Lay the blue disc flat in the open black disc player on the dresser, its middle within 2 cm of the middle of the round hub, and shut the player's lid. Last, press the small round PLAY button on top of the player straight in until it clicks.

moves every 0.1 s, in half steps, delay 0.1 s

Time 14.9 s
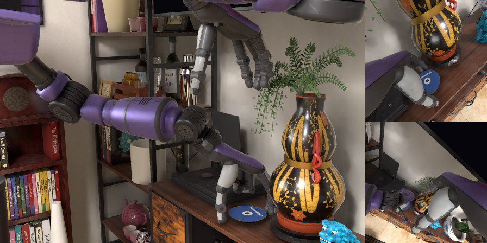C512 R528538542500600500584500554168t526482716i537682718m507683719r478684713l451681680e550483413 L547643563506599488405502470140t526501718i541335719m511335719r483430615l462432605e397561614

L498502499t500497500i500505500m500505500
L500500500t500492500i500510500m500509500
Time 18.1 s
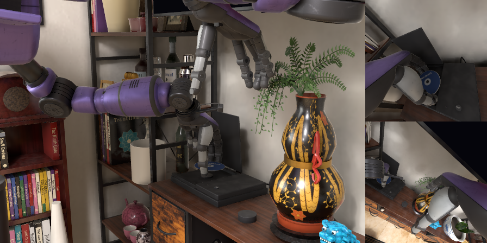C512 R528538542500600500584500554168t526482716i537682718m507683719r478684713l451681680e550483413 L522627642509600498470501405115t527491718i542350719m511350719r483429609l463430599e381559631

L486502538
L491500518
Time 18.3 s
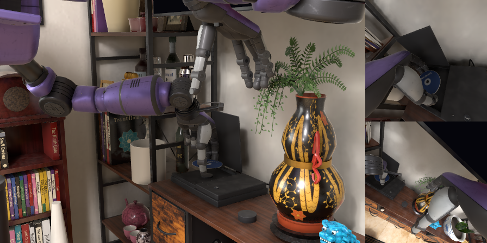C512 R528538542500600500584500554168t526482716i537682718m507683719r478684713l451681680e550483413 L520628646509600498472501404115t527491718i542350719m511350719r483429609l463430599e380559632

hold
L498500499502498501500
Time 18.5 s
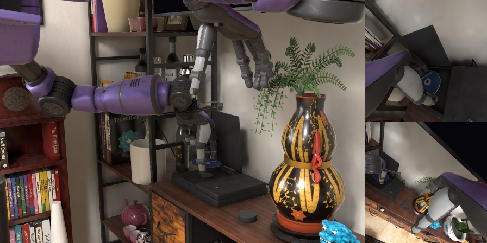C512 R528538542500600500584500554168t526482716i537682718m507683719r478684713l451681680e550483413 L520627647509600499472501404115t527491718i542350719m511350719r483429609l463430599e380559633

hold
L498502499
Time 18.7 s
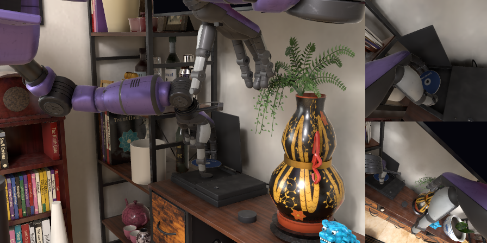C512 R528538542500600500584500554168t526482716i537682718m507683719r478684713l451681680e550483413 L520627647508600499473501404115t527491718i542350719m511350719r483429609l463430599e380559632

L498514499502500501500
L498526499502498501500
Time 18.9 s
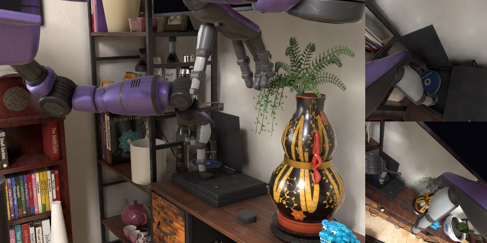C512 R528538542500600500584500554168t526482716i537682718m507683719r478684713l451681680e550483413 L520629647508600499473502404115t527491718i542350719m511350719r483429609l463430599e381559632

L499532497
L500532500501498498500
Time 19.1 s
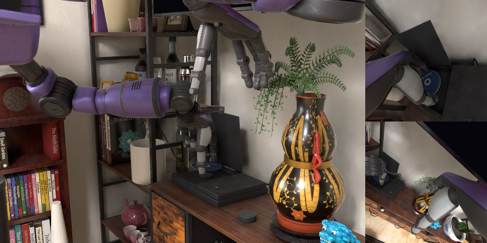C512 R528538542500600500584500554168t526482716i537682718m507683719r478684713l451681680e550483413 L520633647508600500474502403115t527491718i542350719m511350719r483429609l463430599e381560631

L500528500
L496520499
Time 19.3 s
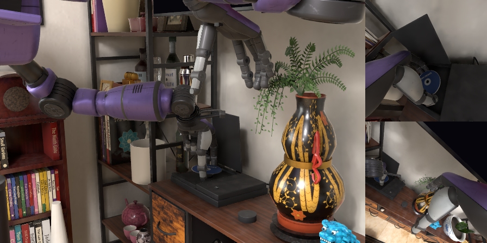C512 R528538542500600500584500554168t526482716i537682718m507683719r478684713l451681680e550483413 L521636648508600499474502403115t527491718i542350719m511350719r483429609l463430599e381561629

L496510499t500499500i500501500
Lt500501500i500499500m500499500
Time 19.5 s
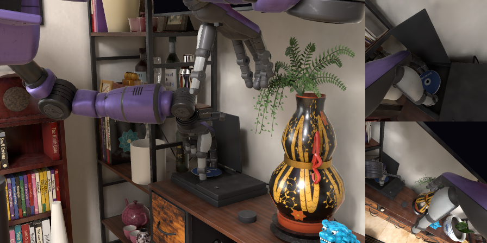C512 R528538542500600500584500554168t526482716i537682718m507683719r478684713l451681680e550483413 L520637647508600500474502403115t527491718i542350719m511350719r483429609l463430599e381561629

Lt500502500i500498500m500497500
Lt500504500i500496500m500496500
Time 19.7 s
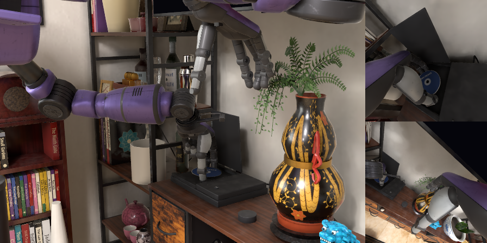C512 R528538542500600500584500554168t526482716i537682718m507683719r478684713l451681680e550483413 L520637648508600500474502403118t527492718i542348719m511348719r483429609l463430599e381561629

Lt500505500i500495500m500495500
Lt500503500i500493500m500494500r500501503l500501502
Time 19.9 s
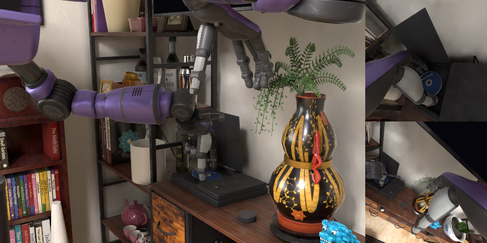C512 R528538542500600500584500554168t526482716i537682718m507683719r478684713l451681680e550483413 L520637648508600500474502403123t527495718i542346719m511345719r483429609l463430599e381561629

Lm500495500r500500504l500500503
Lr500500504l500500503
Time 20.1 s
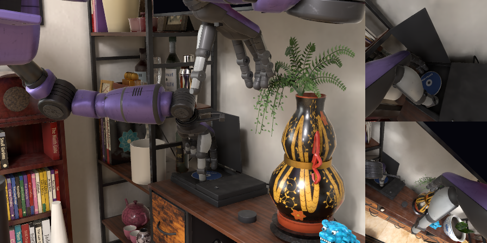C512 R528538542500600500584500554168t526482716i537682718m507683719r478684713l451681680e550483413 L520637648508600500474502403128t527496718i542341719m511342719r483429612l462431601e381561629

Lr500500503l500500503
hold
